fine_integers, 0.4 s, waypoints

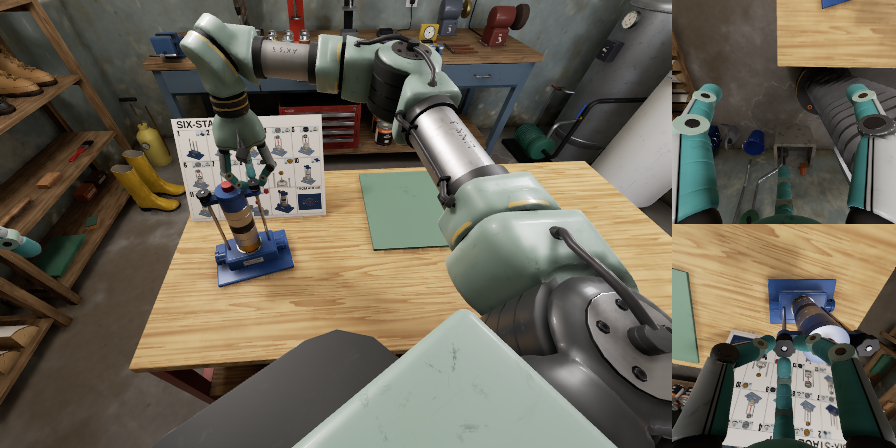R 573 -161 268, 0 0 -100, 72 69 0, 24, tips 0 -19 147, 17 10 147, -17 10 147. L 438 216 395, 0 0 -100, 0 -100 0, 142, tips 0 82 147, 71 -41 147, -71 -41 147. Base. Head -35 48. Camera 92 -44 639, 55 -38 -74, -57 -82 0
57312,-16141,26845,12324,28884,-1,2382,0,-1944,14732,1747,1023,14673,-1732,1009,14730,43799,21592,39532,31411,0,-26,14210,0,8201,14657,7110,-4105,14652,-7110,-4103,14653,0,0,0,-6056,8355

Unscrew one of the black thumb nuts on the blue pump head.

57329,-16135,26744,9042,30071,2,612,0,-1082,14424,948,550,14338,-805,475,14281,43824,21608,39517,31412,1,-41,14210,0,8202,14656,7110,-4105,14652,-7110,-4103,14653,-3,-1,-1,-6054,8354
